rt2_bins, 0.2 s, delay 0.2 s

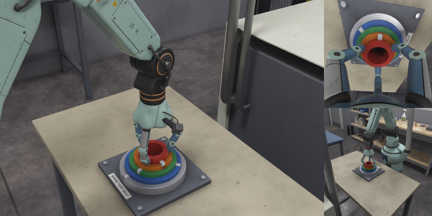R 375 210 940, -1 0 -100, -99 11 1, 68, tips 0 -41 146, 36 21 146, -36 21 146. Camera 202 -489 1539, 23 80 -55, 96 -27 0

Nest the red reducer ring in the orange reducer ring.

0 128 128 128 128 128 128 144 128 102 137 159 147 144 96 148 144
